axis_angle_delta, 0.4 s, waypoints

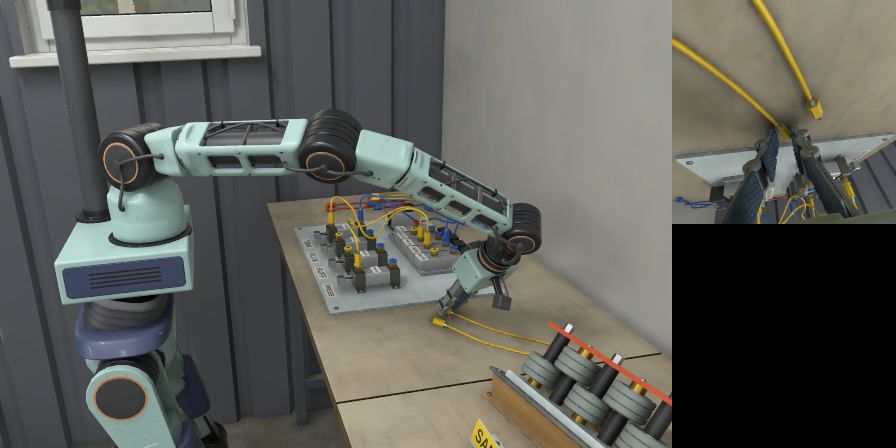R 599 -65 874, -19 60 -77, -95 -30 0, 19. Base. Camera 152 -1129 1454, 19 92 -33, 98 -21 -3

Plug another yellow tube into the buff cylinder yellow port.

position: 0.1 -0.2 -0.1; rotation: -0.76 -0.24 0.60 1.6; gripper: 0.0
base: 0.0 0.0 0.0
